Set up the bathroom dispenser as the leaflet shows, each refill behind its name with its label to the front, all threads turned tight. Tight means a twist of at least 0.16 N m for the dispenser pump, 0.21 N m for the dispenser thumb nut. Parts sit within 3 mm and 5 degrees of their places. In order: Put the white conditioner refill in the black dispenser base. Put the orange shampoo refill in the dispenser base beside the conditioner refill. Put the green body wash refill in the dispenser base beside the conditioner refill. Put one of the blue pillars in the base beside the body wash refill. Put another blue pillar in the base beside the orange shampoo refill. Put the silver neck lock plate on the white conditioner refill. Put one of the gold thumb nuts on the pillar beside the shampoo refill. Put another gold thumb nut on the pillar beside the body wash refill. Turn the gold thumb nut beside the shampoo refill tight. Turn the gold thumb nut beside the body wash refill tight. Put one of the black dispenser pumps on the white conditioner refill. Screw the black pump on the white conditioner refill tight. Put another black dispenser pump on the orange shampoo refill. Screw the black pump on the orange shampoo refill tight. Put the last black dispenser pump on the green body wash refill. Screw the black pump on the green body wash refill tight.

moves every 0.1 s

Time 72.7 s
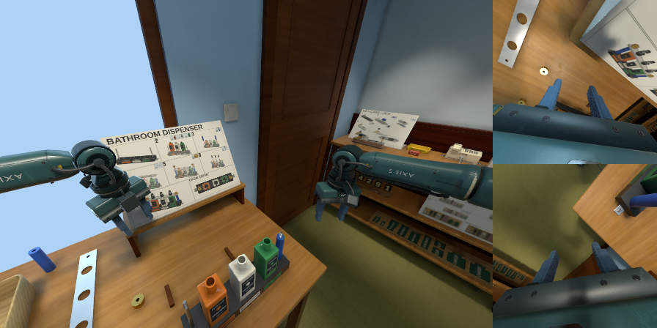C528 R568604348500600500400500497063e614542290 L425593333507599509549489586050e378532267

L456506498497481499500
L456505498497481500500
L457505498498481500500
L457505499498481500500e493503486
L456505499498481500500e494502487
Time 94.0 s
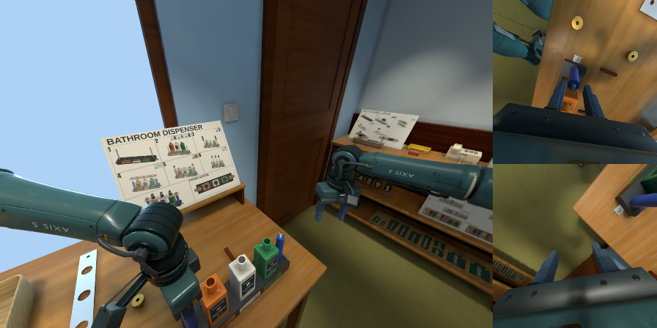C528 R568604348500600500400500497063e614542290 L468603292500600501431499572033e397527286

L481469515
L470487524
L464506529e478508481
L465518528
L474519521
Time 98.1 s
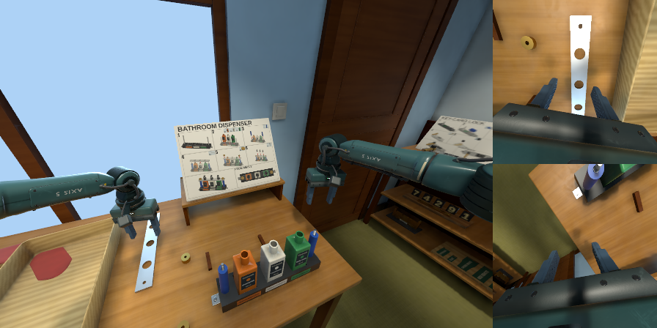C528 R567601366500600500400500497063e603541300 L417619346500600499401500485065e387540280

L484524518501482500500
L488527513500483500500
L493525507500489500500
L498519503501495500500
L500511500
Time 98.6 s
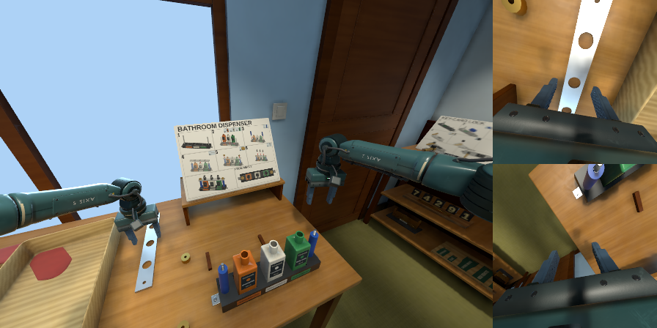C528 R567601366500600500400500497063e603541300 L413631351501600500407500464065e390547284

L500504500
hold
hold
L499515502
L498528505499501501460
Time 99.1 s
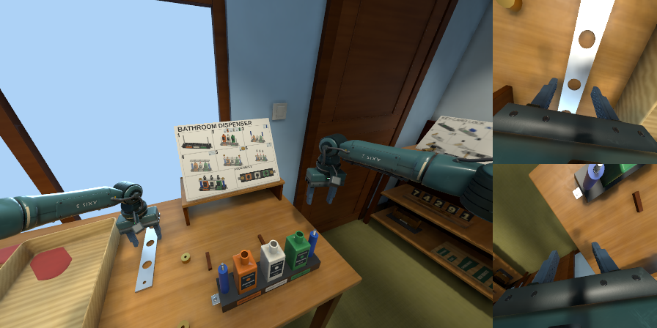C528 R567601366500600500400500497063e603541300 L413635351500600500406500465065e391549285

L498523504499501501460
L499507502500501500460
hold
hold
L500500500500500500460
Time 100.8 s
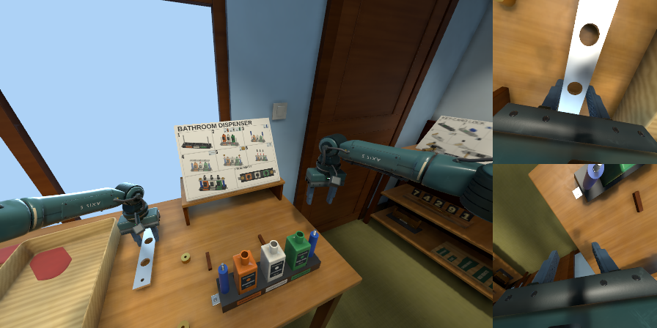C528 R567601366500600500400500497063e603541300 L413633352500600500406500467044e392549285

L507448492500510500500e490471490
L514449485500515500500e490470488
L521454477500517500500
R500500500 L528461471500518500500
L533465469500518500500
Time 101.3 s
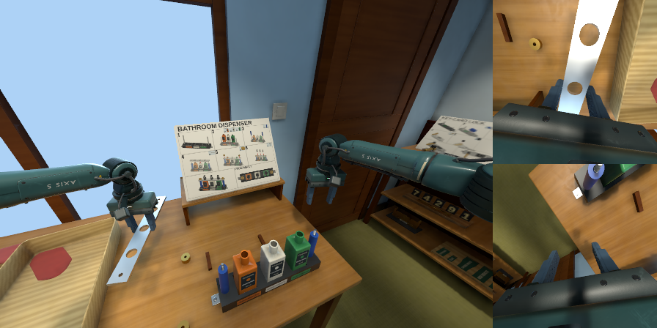C528 R567601366500600500400500497063e603541300 L421609343500600501400500492044e385535278

L537470468499518500500
L540473468499518500500
L543476470499518500500
L545478472500518500500
L548479475500518500500e515485511
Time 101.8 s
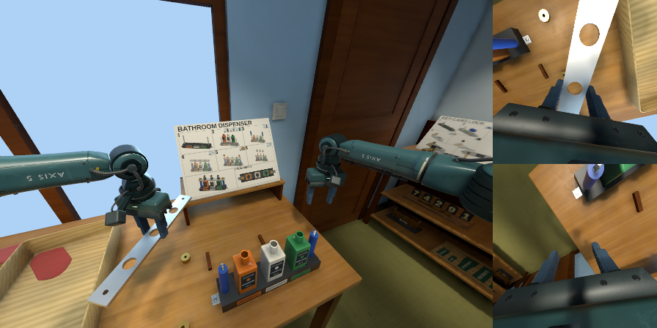C528 R567601366500600500400500497063e603541300 L442595326499600500403499525044e386528277

L550481478500518500500e521483515
L552482482500518500500e526485519
L553483485500518499500e531487521
L553484489499518499500
L554485493500517500500
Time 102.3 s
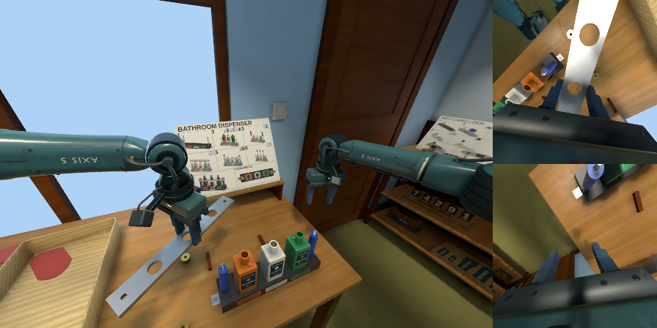C528 R567601366500600500400500497063e603541300 L469586317499600500417499555044e401521287

L555487497500517500500
L556490501500518499500
L556494505500518499500
L555497509500517499500
L554504512501517500500
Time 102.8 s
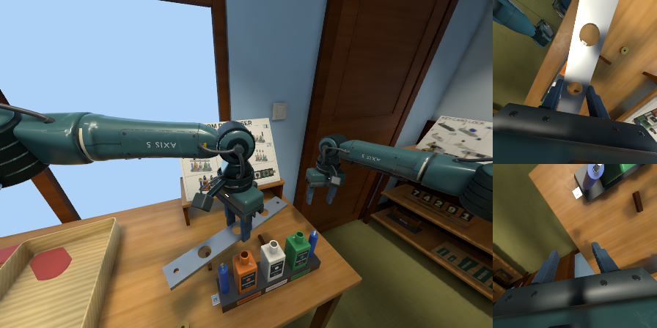C528 R567601366500600500400500497063e603541300 L499582318499600500439500579044e426520297

L551513514501517499500e551510511
L542526514501518499500
L531537513501517499500
L516536508500511500500
L505526504500505500500
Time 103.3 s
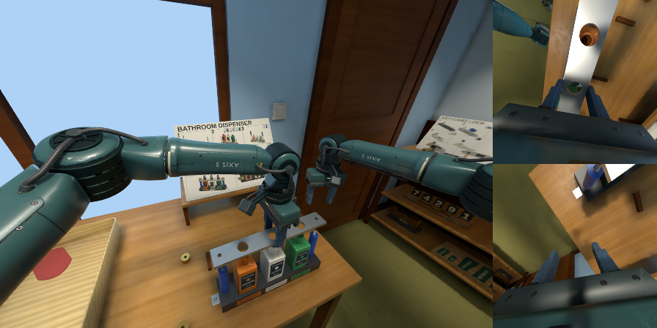C528 R567601366500600500400500497063e603541300 L519596323500600500464500593044e447529302

L499513502
L499504500
hold
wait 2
L501501500
L502504499
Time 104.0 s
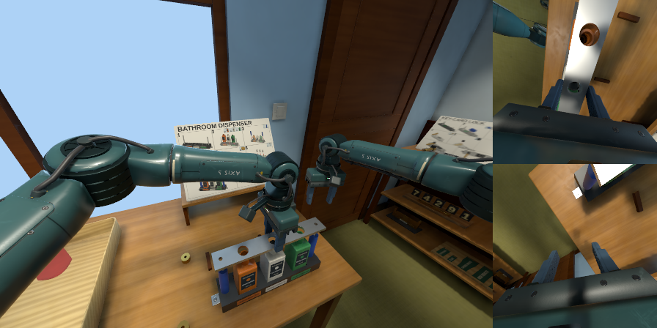C528 R567601366500600500400500497063e603541300 L519599323500600500466500594044e447531303

L501505499
L500504500
L500503500
L500504500
L500504500
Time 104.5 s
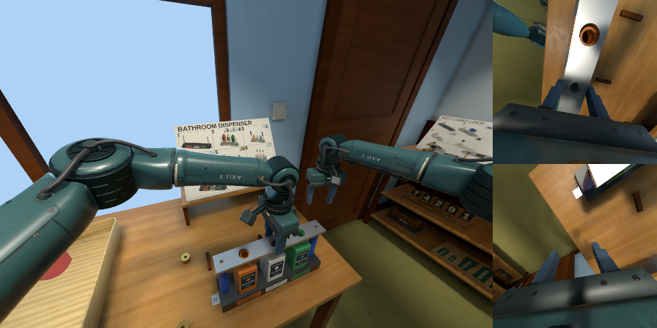C528 R567601366500600500400500497063e603541300 L519602323500600500466500594044e448533303

L500504500
L500504500
L500505500
L500504500
L500503500
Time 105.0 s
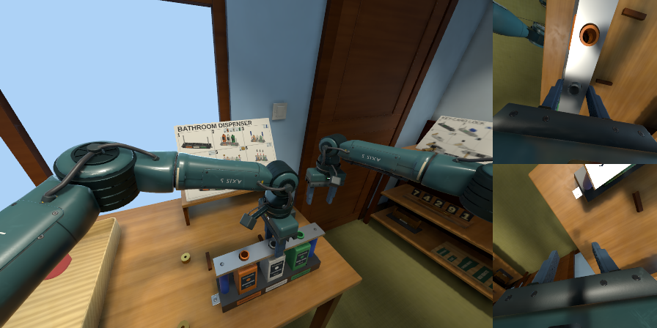C528 R567601366500600500400500497063e603541300 L519605323500600500466500594044e448534303

L500503500
L500504500
L500504500
L500503500
L500503500
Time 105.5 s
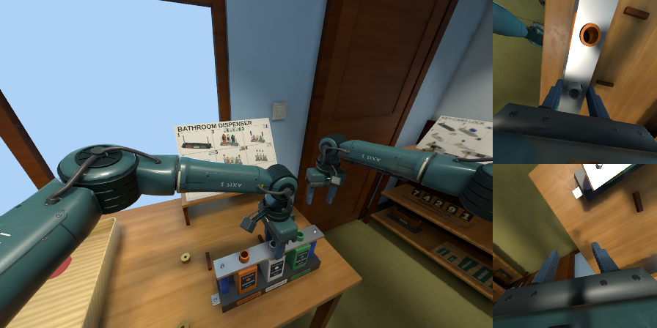C528 R567601366500600500400500497063e603541300 L519607323500600500466500594044e448535303

L500504500
hold
L500499500
hold
hold
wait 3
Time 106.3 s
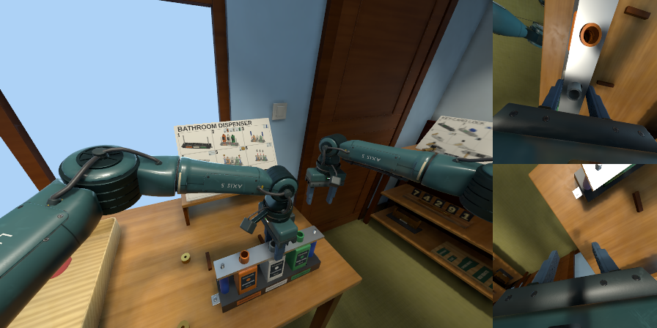C528 R567601366500600500400500497063e603541300 L519608323500600500466500594044e448536303

L500500500500500500512
hold
hold
hold
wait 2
L499486500500498500500
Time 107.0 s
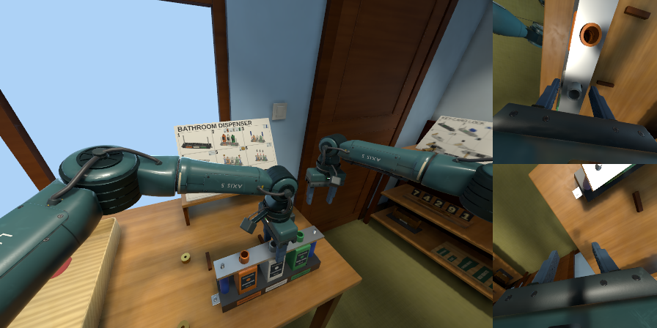C528 R567601366500600500400500497063e603541300 L519607323499600500465500594056e448536303

R498499499500500500492 L496472501500496500500
R490495493500499500500 L485464503501493500500
R480491485500497500500 L471467505500490500500
R469490477500496500500 L458482508500488500500
R460492472500496500500 L451501510500488500500
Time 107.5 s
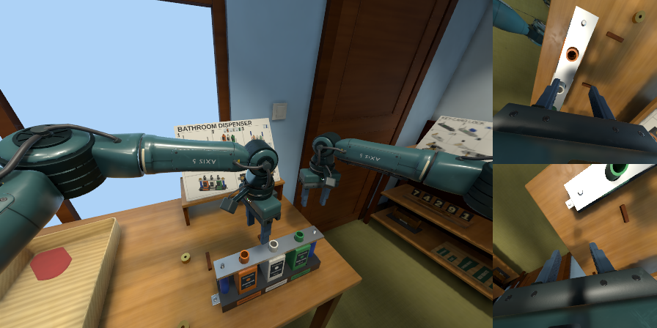C528 R556598359500600500400500493055e603540300 L505594326500600501450499587056e437527302

R456493469500495500500 L449516511500488500500
R456494468500495500500 L450523510499488500500
R456494468500495500500 L451527509499488500500
R456494469499495500500e484491509 L453529509500488500500
R456494469499495500500 L453530510500488500500
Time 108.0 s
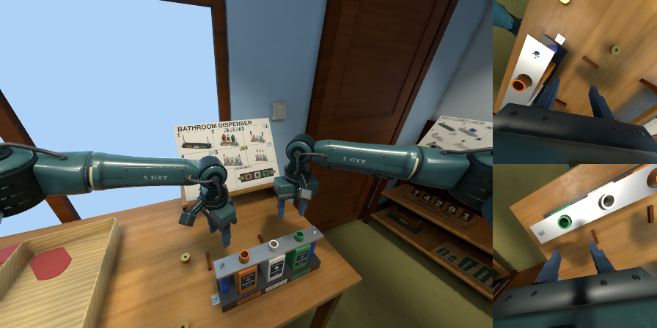C528 R533594342501600500401501484055e598537303 L479606332500600500432500574056e415532298

R456494468500495500500 L453530510500488500500e472511490
R456494468500495500500 L454530509500488501500
R457494469500495501500 L454530509500488501500
R456496469499495501500 L454531509500488500500
R456496469499495500500 L458531509500489500500
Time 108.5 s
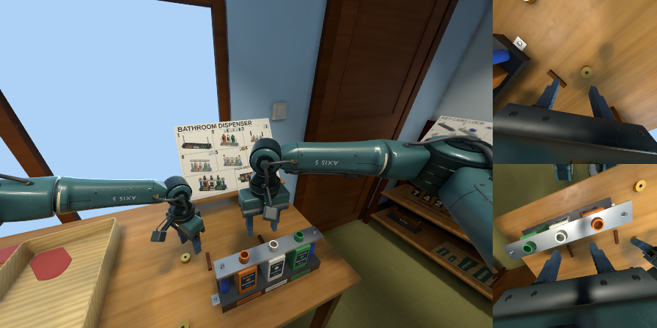C528 R508592325500600500403500475055e584534309 L455623337500600500418500557056e401540292

R456498469500495500500 L472528506501493500500
R456501469500495500500 L488522502501496500500
R456504469500495501500e458497507 L497512501
R456507469500495501500e455497504
R457512470500495500500 L501500500
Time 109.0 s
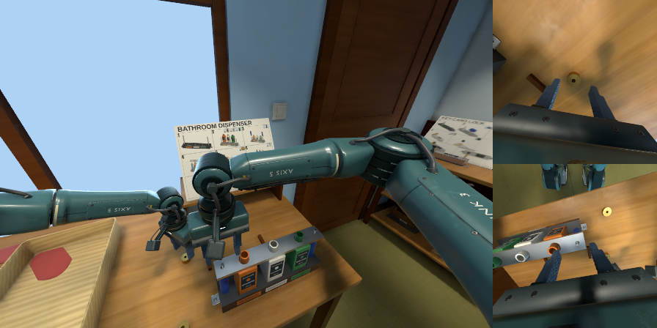C528 R485593309501600500406501466055e562532314 L450630338500600501415500553056e398545291

R459517471500495500500
R462525473500495501500
R465532475500495501500
R471539479499495501500
R477544484500495501500
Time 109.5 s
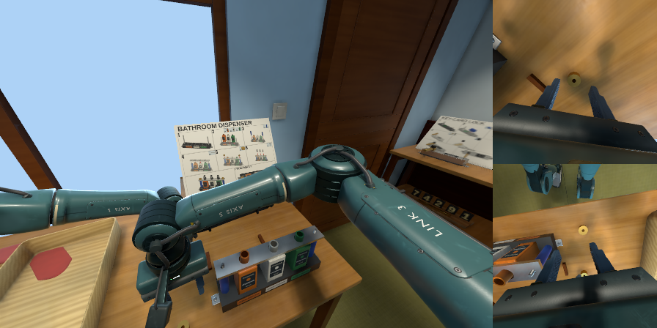C528 R466610296500600500409500458055e539539313 L450630338500600501415500553056e398545291

R485549490500495500500
R491550494500496500500
R495540497500497501500
R498527499500498501500
R500513500
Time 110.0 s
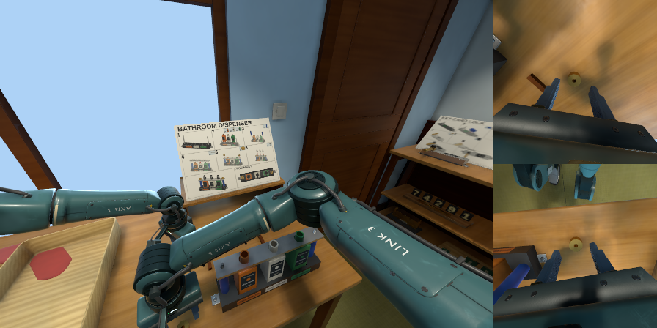C528 R462630294500600500412500452055e532552312 L450630338500600501415500553056e398545291

hold
hold
hold
hold
L500513498499500500500
L500525496
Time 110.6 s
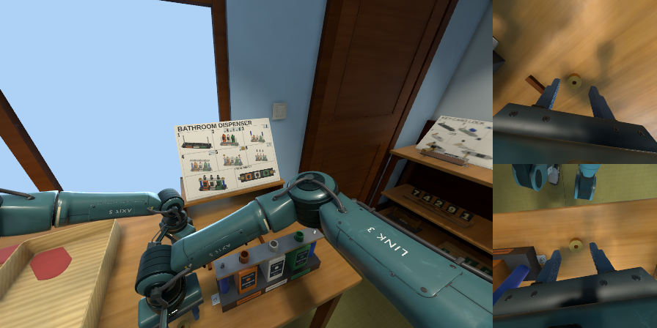C528 R463630294500600500412500452055e532552312 L450634337500600500415500553056e399546291

L500524497
L500513500
L500505500
hold
hold
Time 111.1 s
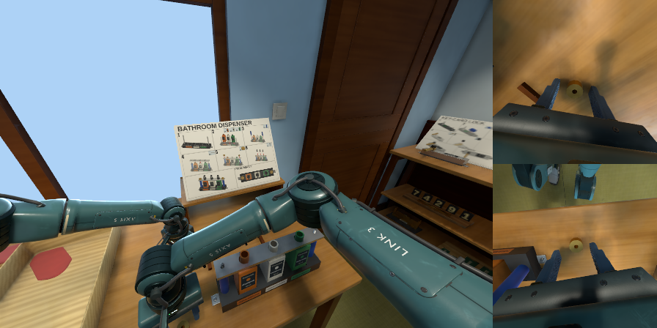C528 R463630294500600500412500452055e532552312 L450639337500600500415500553056e400550292

L500500500500500500460
L500500500500500500460
L500500500500500500460
L500500500500500500460
hold
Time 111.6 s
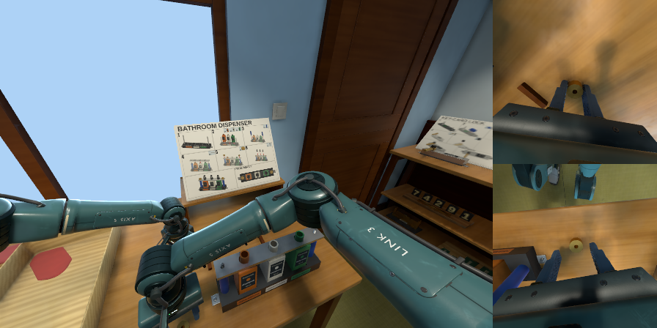C528 R463630294500600500412500452055e532552312 L450639337500600500415500553028e400550292

hold
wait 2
R499516499
R498530499500500500460
R498524499500500500460
R499508500500500500460
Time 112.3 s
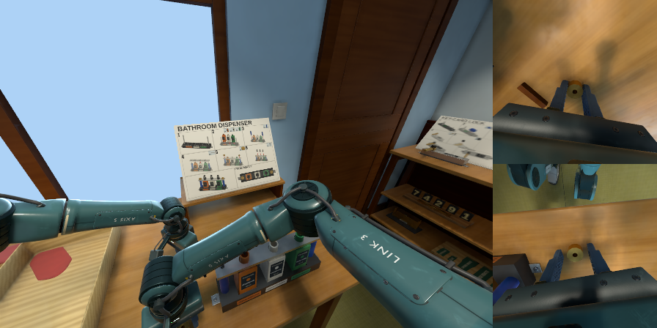C528 R462639293500600500412500453042e530557311 L450639337500600500415500553028e400550292

R500500500500500501460
R500500500500500501467
R500500500500500500500
hold
hold
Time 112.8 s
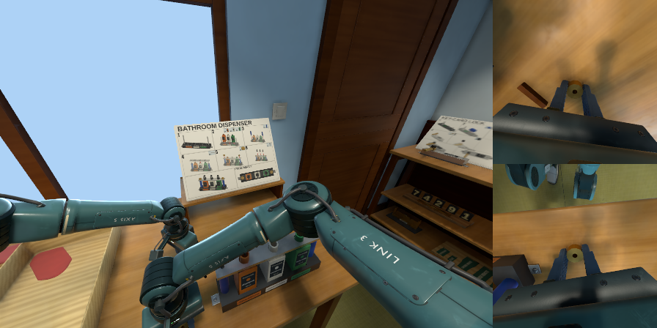C528 R462639293500600500412500453028e530557311 L450639337500600500415500553028e400550292

R500486500
R500470500
R502456501500501500500
R505450502
R512448506500502500500
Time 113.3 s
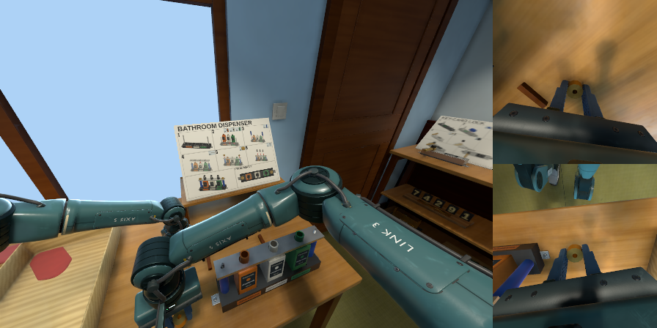C528 R463622294500600500412500453028e533548312 L450639337500600500415500553028e400550292

R520451510 L500498500
R530457514500502499500e518485503 L500486500e500489500
R537464518e540475504 L501472500500499500500
R543472520499502500500e547476502 L502462499500495500500
R547478522500502500500 L503458497499489500500
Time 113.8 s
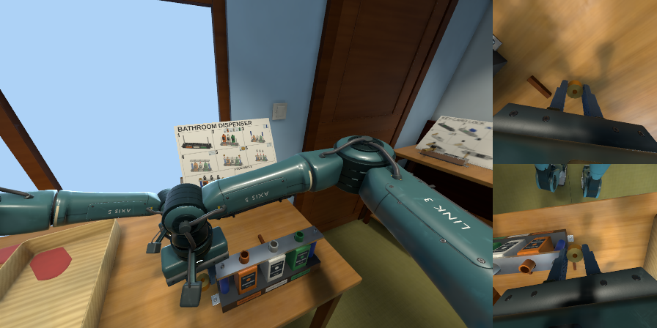C528 R479601302500600500410500456028e553535315 L450629337500600500413500550028e398544291

R549485523500502500500 L508459494499485500500
R549489524500502500500 L514463490499482500500
R550493525 L520468487500481500500
R550496525500502499500 L524471484500481500500
R550498524500502499500 L526476481499482500500
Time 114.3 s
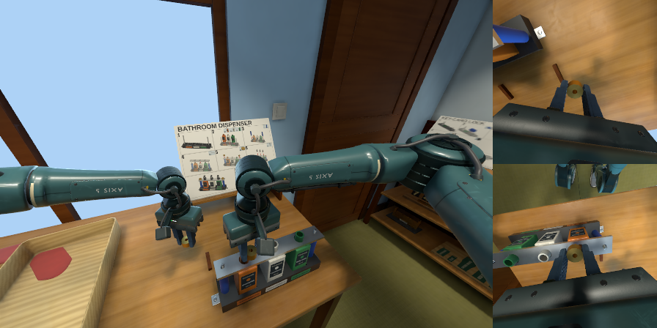C528 R506595314499600500409499459028e581534310 L458610331500600500402500520028e398534289

R550499524500502499500 L528479480499481500500
R550499524500502500500 L530482479499481500500e515483505
R550499525500502500500 L531484478499481500500
R550499525500502499500e533501478 L531485478499481500500
R549499524500502499500 L531486479500481500500
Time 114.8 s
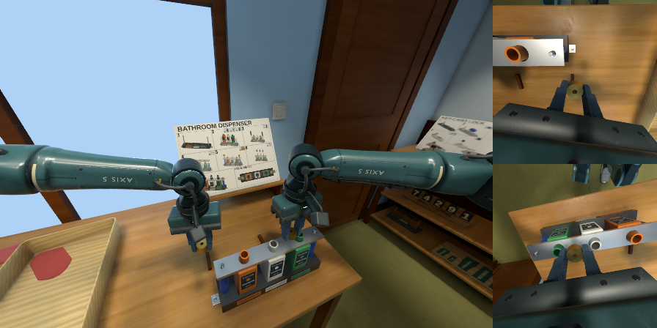C528 R533595327500600500407500462028e603536299 L474601320500600499401500485028e406525292

R549500524 L531487478500481500500
R547504523500502500500 L530490479499482500500
R532510516 L520500486499488499500
R514514508 L510510494500494499500
R502510502 L502510498
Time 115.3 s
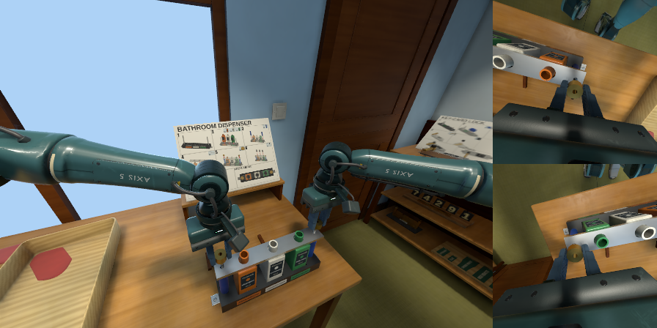C528 R552598336500600500406499465028e612540291 L486599311500600500408500461028e415522295

R500504500
L500500500500500500500
hold
hold
L500502500
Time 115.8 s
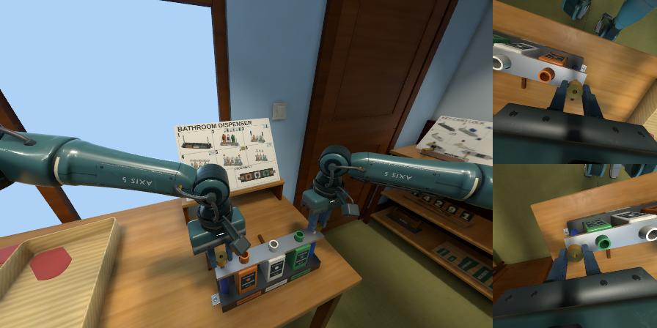C528 R553599336500600500406500465028e613540291 L486600311500600500408500460028e415522295

L500504499
L500505499
L500504499
L500503500
L500503500
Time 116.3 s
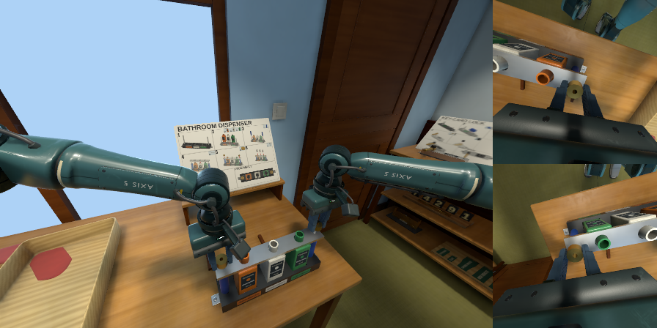C528 R552599336500600500406500465028e612540291 L486602311500600500408500460028e415523295

L500503500
L500503500
L500504500
L500504500
L500503500
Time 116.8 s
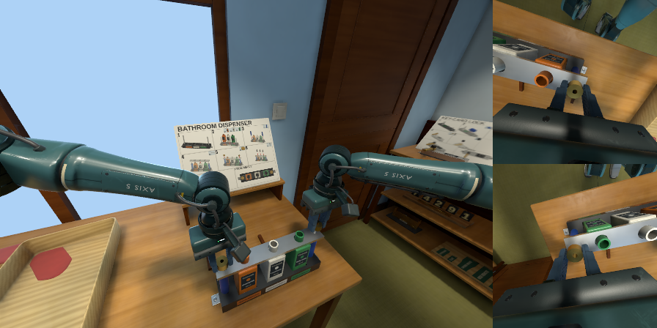C528 R552599336500600500406500465028e612540291 L486604311500600500408500460028e416524296

L499503500
L500500500
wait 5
R500500500 L499500500
R500502500
R501504501
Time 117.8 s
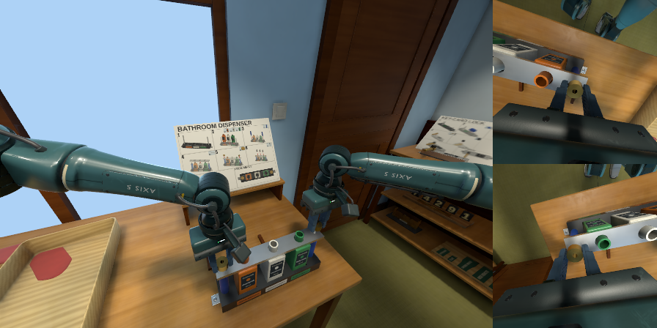C528 R552600336500600500406500465028e612540291 L486604311500600500408500460028e416524296

R501504501
R500504500
R500504500
R500503500
R500503500
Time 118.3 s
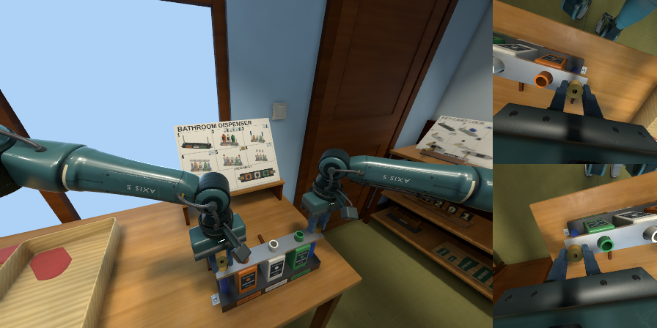C528 R553602337500600500406500465028e612541291 L486604311500600500408500460028e416524296

R499503500
R499503500
R500503500
R500503500
R500503500
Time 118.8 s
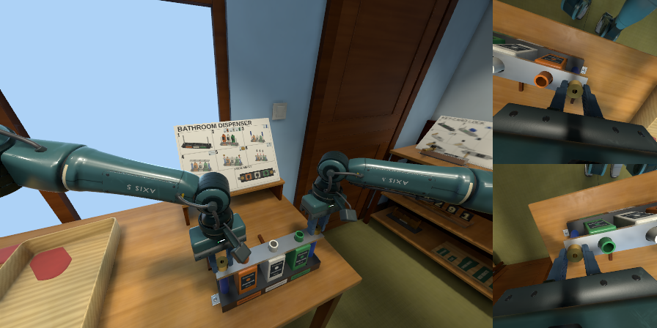C528 R553604337500600500406500465028e612542291 L486604311500600500408500460028e416524296

hold
hold
R499501499
hold
R499502499
R500500500 L500500500
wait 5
R499500499500523500500 L499500500500521500500
R499500499500545500500 L499500500501543500500
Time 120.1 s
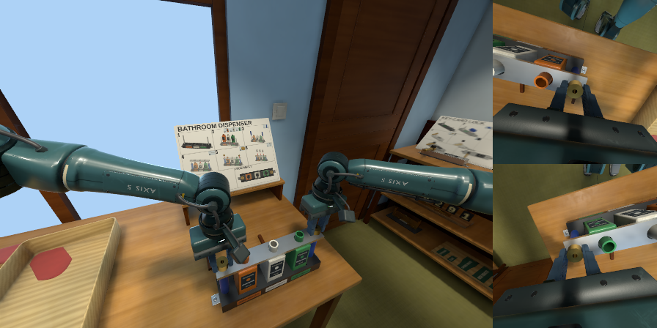C528 R553604337500600500403500477028e612542292 L486604311500600499404500471027e416525296

R499500499500555501500 L499500500501552500500
R500500499500555501500e499497500 L499500500501552500500
R500500499500555501500 L499500500501552500500e498506501
R500500499500556500500 L499500500501552500500
R500500500500556500500 L499500500501553500500
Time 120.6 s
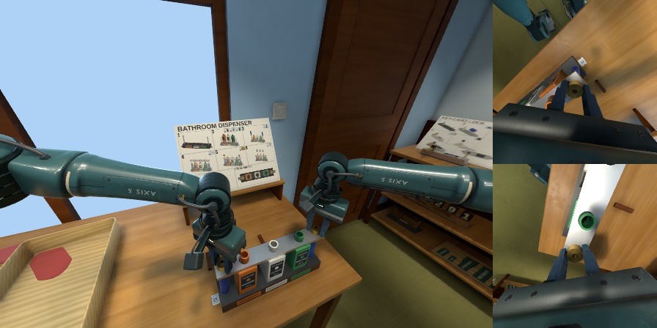C528 R553604337500600500428500570028e612541292 L486605311500600500421500561027e414529297

R500500499500556501500 L499500500501553500500e498504500
R500500499501556500500 L499500500501552500500
R500500499501555500500 L499500500501552500500
R500500499500555501500 L499500501501553500500
R501500499500556501500 L499500501501553500500
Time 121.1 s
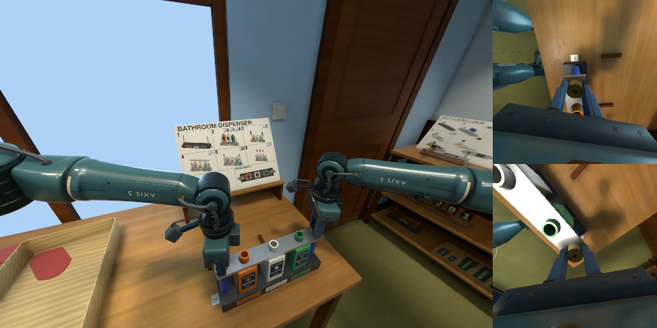C528 R553604337500600500522500598028e612542292 L486604311500600500506500600027e413532297

R501500499500556500500e500497499 L499500501501552500500e498501500
R501500499500556500500 L499500501501552500500
R501500499500556500500 L499500500501552500500
R501500498500556500500 L499500500502553500500
R501500498500555500500e499496500 L499500500502553499500
